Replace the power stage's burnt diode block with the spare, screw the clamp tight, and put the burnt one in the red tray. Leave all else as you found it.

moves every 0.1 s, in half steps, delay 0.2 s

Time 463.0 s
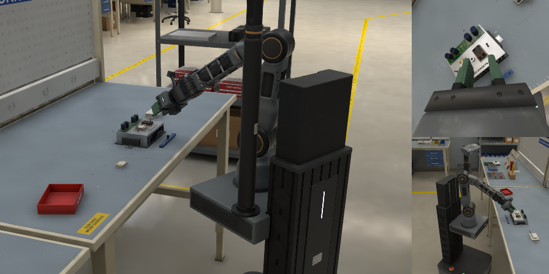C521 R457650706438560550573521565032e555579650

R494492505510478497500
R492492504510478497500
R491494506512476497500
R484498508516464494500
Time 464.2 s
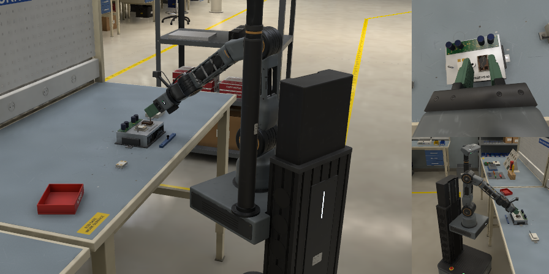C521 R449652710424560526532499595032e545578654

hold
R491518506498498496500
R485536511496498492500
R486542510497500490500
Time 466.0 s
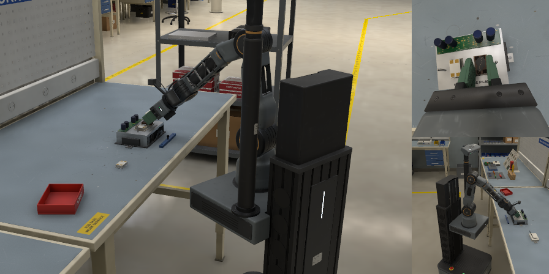C521 R447660712428565523531500595024e538578660

R496438495508498513500
R485436462510496514500
R471456427509494509500
R464478403505490503500
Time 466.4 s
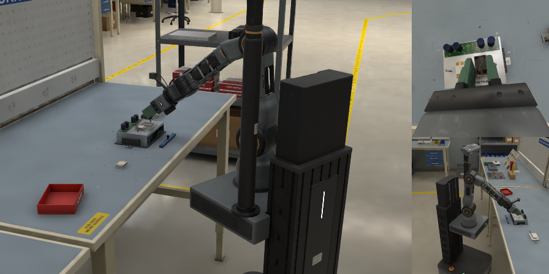C521 R447654711425561525531499595024e541578657

R463492397501488498500
R462498394501488498500
R459500392501488498500
R460502390500488500500
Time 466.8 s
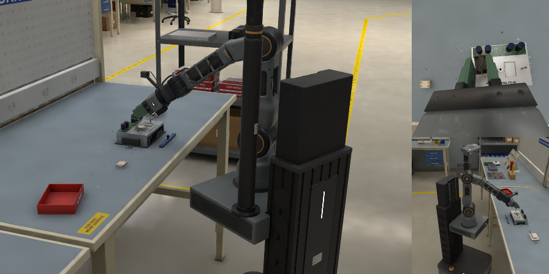C521 R439648691421558522524496597024e547578653

R461502393500490500500
R462500394502490501500
R461498393502490501500
R462498394503492500500
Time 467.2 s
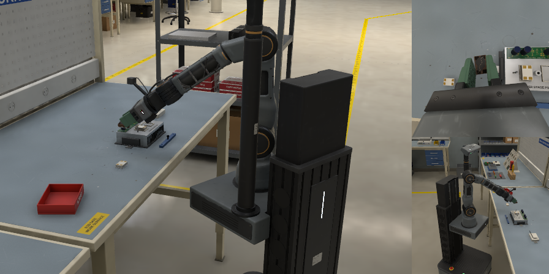C521 R430648669420558517517495598024e544578654

R461500393503492500500
R461500393503494500500
R462500394501496498500
R462500394
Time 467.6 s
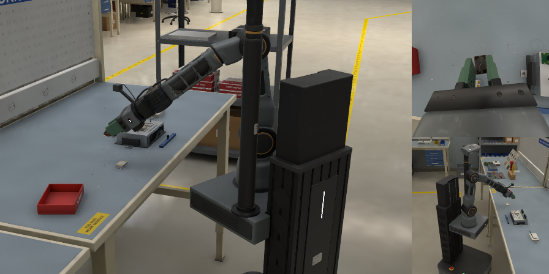C521 R423648649420558514512493599024e536578653

R462500394501500496500
R462500394
R462500394498502496500
R463500397496504495500
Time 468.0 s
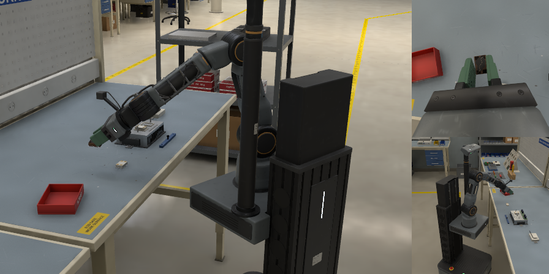C521 R414648624421560514511492599024e525580647

R461500396495506494500
R462502394492506494500
R462502394490506493500
R462500394487506493500
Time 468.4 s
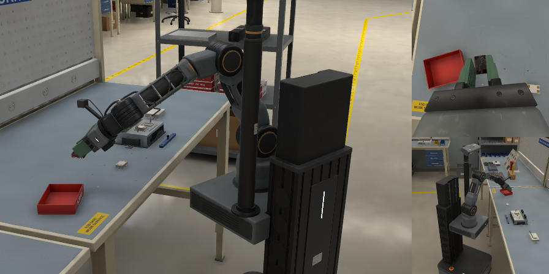C521 R406648602424564515514494599024e514586637

R464504398487506493500
R472528419490506493500
R481552444494504491500
R490556473499502492500
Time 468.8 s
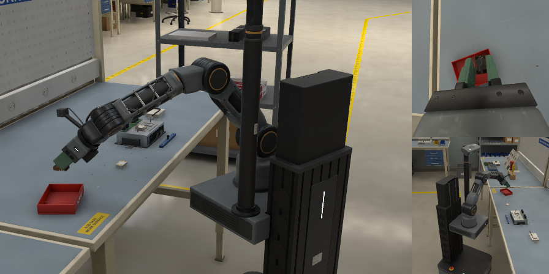C521 R399650581429569513519501598024e503597625

R497546490503500492500
R500526500
hold
hold
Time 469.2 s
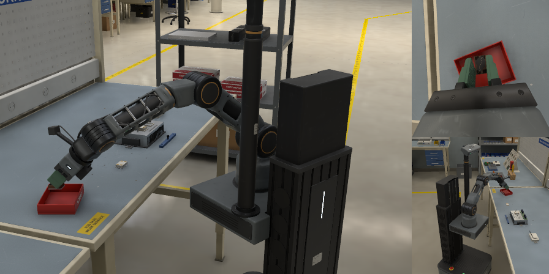C521 R397659576433573514520500598024e497606618

hold
hold
R502526501498500499500
R503550502495500497500
R503554502498500496500
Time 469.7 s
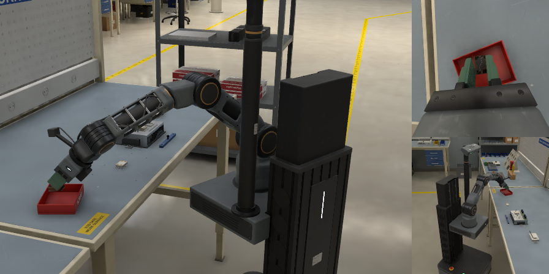C521 R397661576433573514520500598024e496606618

R502538501501500496500
R500520500
R500508500501500498500
hold
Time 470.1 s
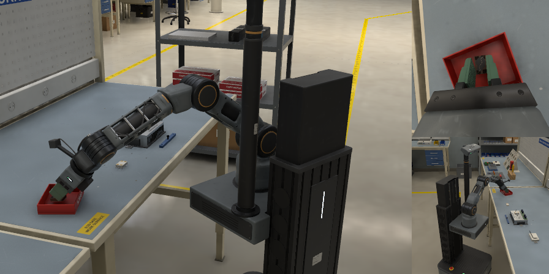C521 R397669576435575513520501598024e495608618

hold
R500500500500500500500
hold
hold
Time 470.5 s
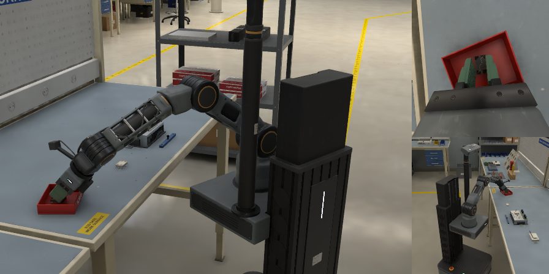C521 R397670576435575513520500598024e495608617

hold
R500500500500500500515
hold
hold
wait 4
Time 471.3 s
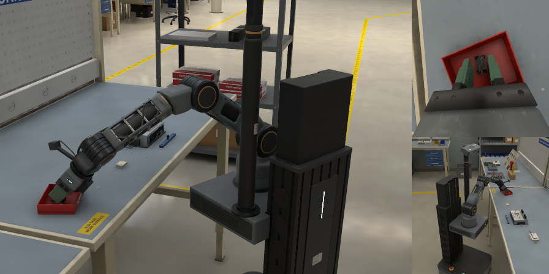C521 R397671576435575513520500598035e495608617

hold
R500486500499500502500
R500456503497498505500
R506436516499490512500
R519442546508470520500
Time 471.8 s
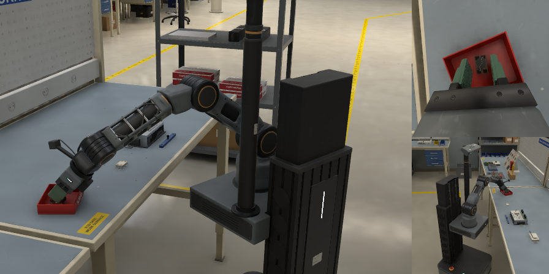C521 R397669576435575513520501598039e495608617

R532464572514450522500
R542482589516440519500
R546494594512438514500
R551502593510438507500
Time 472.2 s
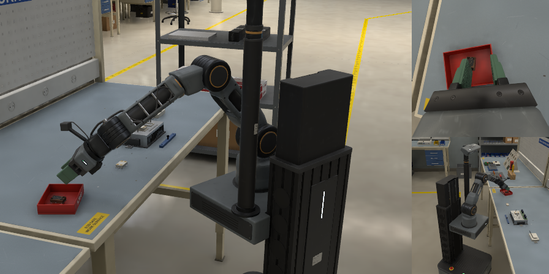C521 R402658586424564499495496600039e503595627

R554504593505440503500
R551502593503444507500
R549502594500448510500
R549500594497450508500
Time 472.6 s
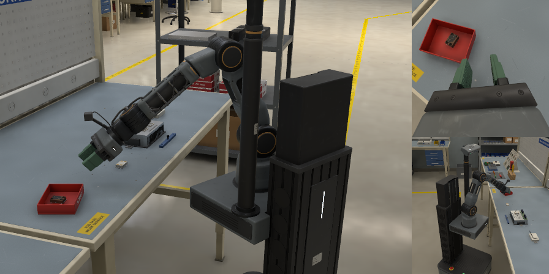C521 R412658606426560469454489588039e515584643

R550500592496450502500
R550502595496448495500
R551504593500448490500
R550506592503448485500
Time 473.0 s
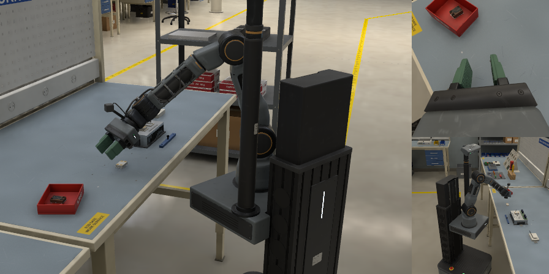C521 R423658625439556444426487566039e522581653

R541512576502454484500
R523526546502472484500
R507532517499488487500
R500520503
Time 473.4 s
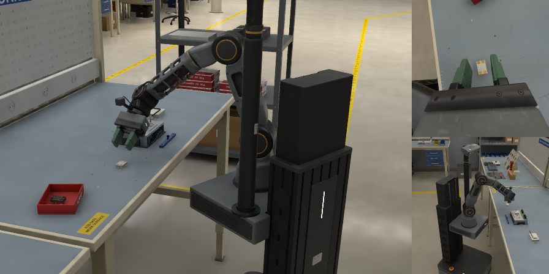C521 R433660642467561428407494538039e519582660

hold
hold
hold
hold
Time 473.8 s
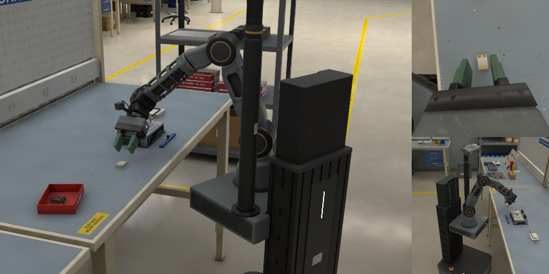C521 R433663643472562427406498535039e515584662

hold
R494520491503498500500
R489540485506498499500
R490544486505498496500
R496532495503500495500
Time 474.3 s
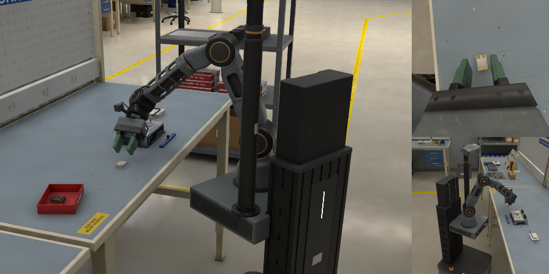C521 R433666642472563428406498534039e514584662

R501516498
R500506500
hold
hold
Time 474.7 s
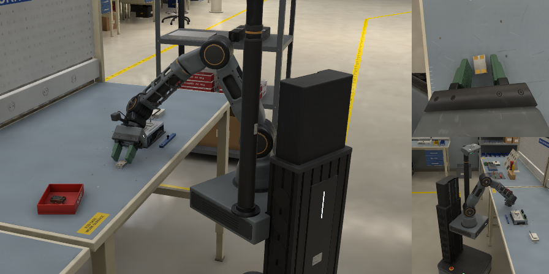C521 R432671640474566429406500534039e509586662

R500500500500500500461
hold
hold
hold
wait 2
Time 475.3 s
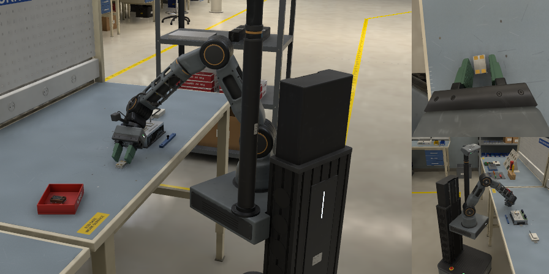C521 R431671641474566429406500534029e509587662

hold
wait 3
R500482500499500504500
R497452500503500512500
R498420506505504521500
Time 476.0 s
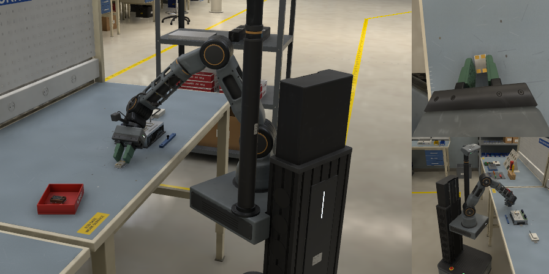C521 R431671641474565429406499534024e509587662

R500400514507510525500
R504408540504526522500
R509438573500548514500
R514470601495566507500
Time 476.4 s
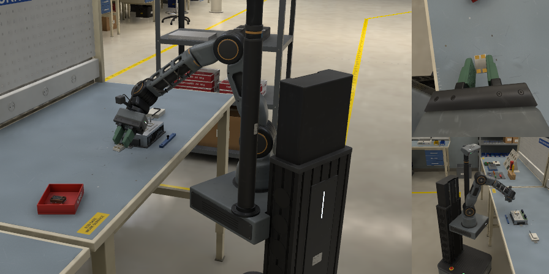C521 R431657642463564432408487537024e520582660

R519488612494574501500
R522496614494574498500
R524500618493574500500
R524502621491576499500
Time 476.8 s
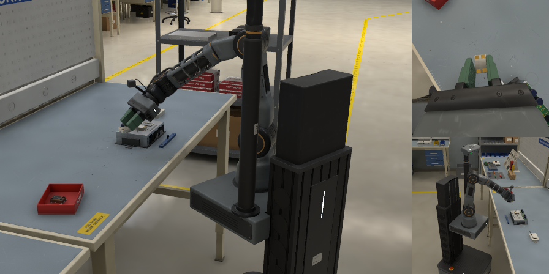C521 R434648660435559453432482571024e536578658

R524502621490576500500
R526502619490574500500
R529502621492572501500
R527508613490566500500
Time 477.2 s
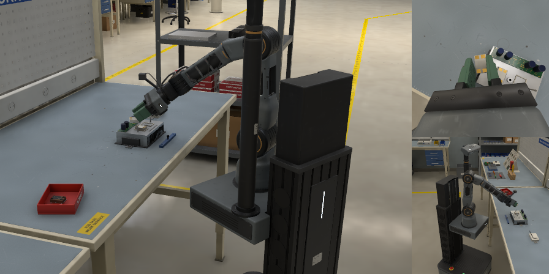C521 R439648685419557488478489597024e544578655

R525522599490558497500
R519534570490542493500
R508544533491522491500
R503538507494506491500
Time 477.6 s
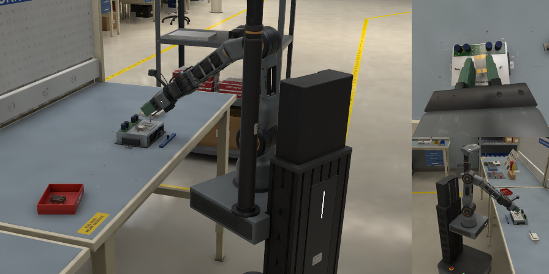C521 R446651710422559524527497596024e544578655

hold
R500506500
hold
hold
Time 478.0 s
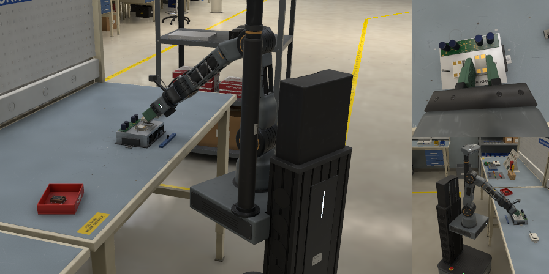C521 R447657712427563526532499595024e540578658

hold
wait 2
R502504501
R503510500498498499500
R503514500497498498500
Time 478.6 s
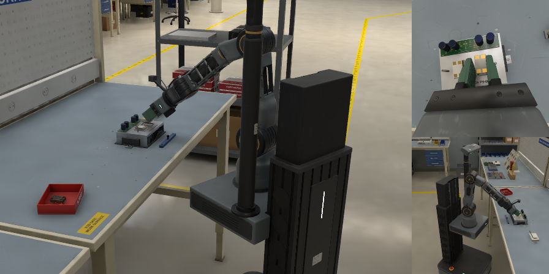C521 R447657712427563526532499595024e540578658

R501512498
R500510500500500497500
R500508500500500497500
hold
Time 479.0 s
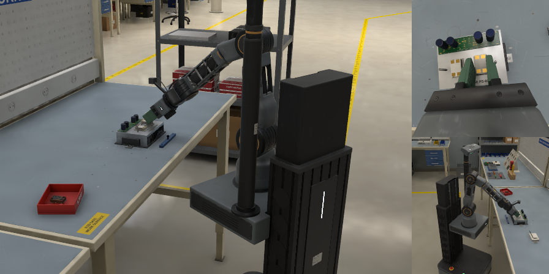C521 R447659712427564524531500595024e539578659

hold
hold
hold
hold
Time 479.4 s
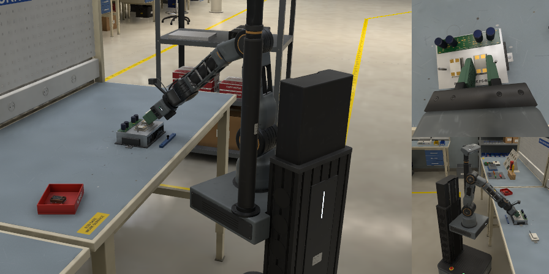C521 R447660712428565524531500595024e538578659

hold
R499500502500500500510
R499500502500500500508
hold
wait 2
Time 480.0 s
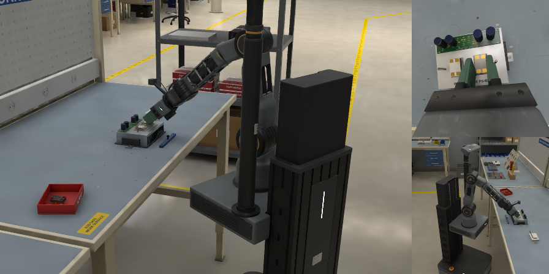C521 R447660712428565524531500595024e538578659

hold
R500482500502502504500
R501450498505508511500
R508438496502522514500
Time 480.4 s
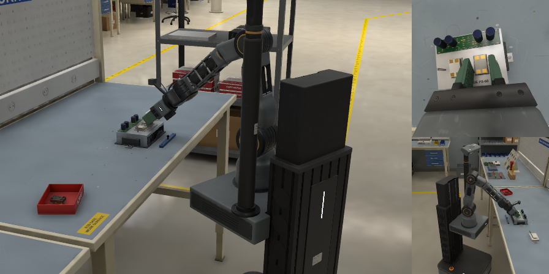C521 R447660712428565524531500595032e538578659

R519454491492544514500
R525480486482560512500
R529492484479568512500
R530498485480568510500
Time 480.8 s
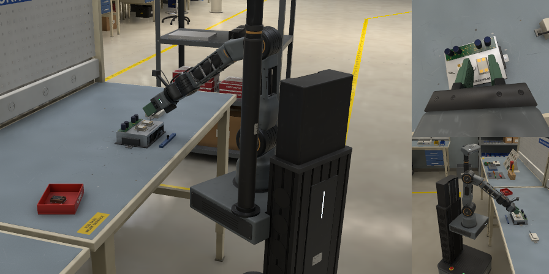C521 R449651711428559536546503589032e546578654

R530500485478564504500
R530506485469560495500
R532508483461556489500
R530510482453554486500
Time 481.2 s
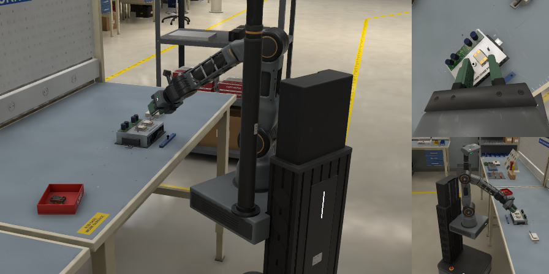C521 R455650707446562557581520556032e551578652

R528510478446550486500
R523514477440548487500
R521516478438544487500
R518522478439542489500
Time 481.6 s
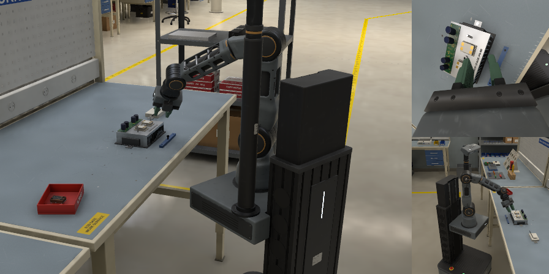C521 R461651704470580551595524519032e548578653

R517536480445536488500
R512552484453528483500
R509554491470516483500
R505546496485506487500
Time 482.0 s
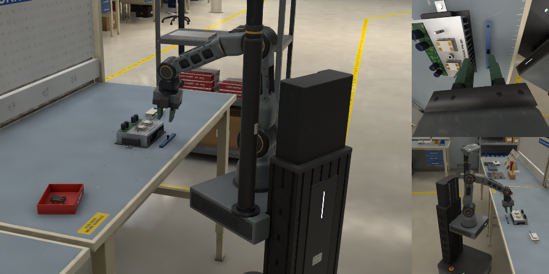C521 R465656698490598514596513477032e541578656

R504526498
R500510500
hold
hold
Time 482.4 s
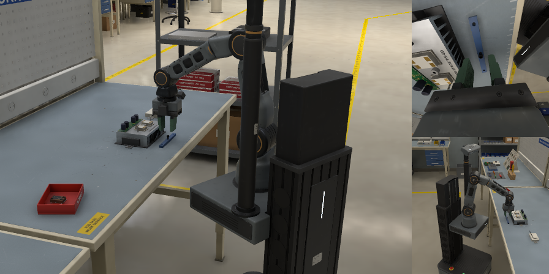C521 R466665697500600500595500469032e533579661

hold
R500526500
R502550501
R500554503
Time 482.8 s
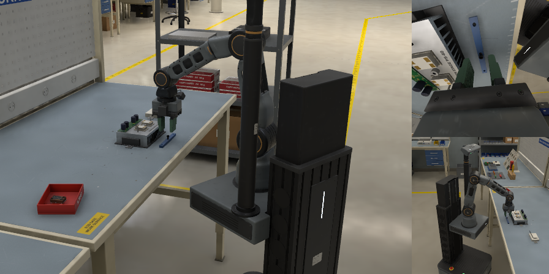C521 R466666697499600500595501469032e533579661

R502540501500498500500
R500520500
hold
hold
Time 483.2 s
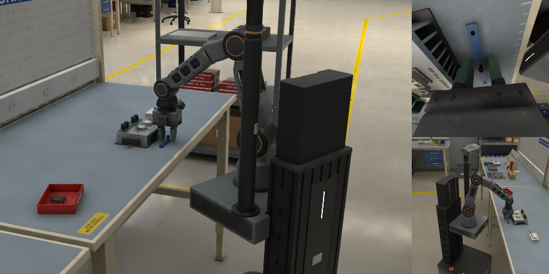C521 R466676697500600500595500470032e529580663

R500500500
hold
hold
R500500500500500500468
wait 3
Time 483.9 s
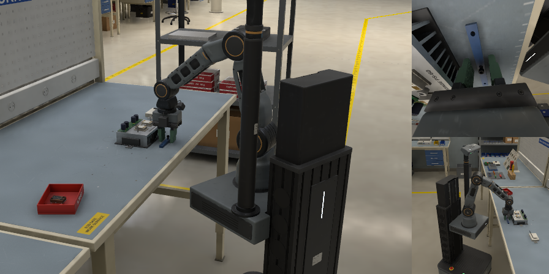C521 R466676697500600500595500470031e528580663

hold
hold
hold
hold
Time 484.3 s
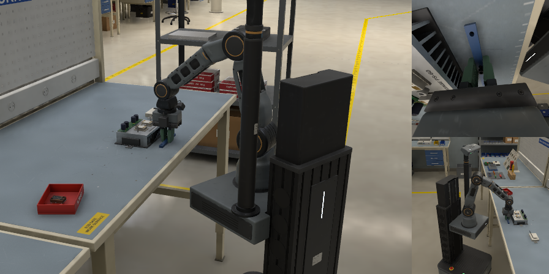C521 R466676697500600500595500470014e528580663

R500484500
R500458500
R499432502
R499416502
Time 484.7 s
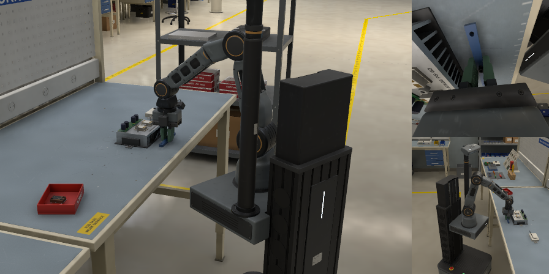C521 R466674697500600500595500470014e529580663

R487420505
R466432510
R440456519
R424480524
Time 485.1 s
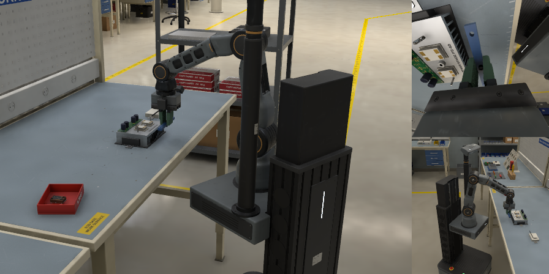C521 R465658698499600500595501470014e534579660

R421498525500502500500
R428504522500502500500
R448508517
R471518509
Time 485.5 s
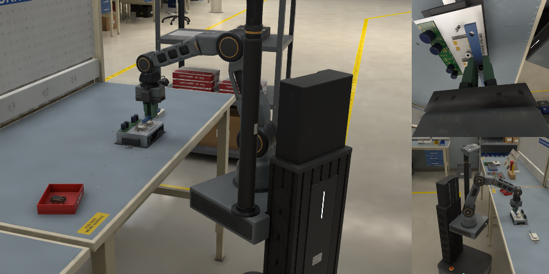C521 R450654703500600500595500469014e524581665

R490520503
hold
hold
hold
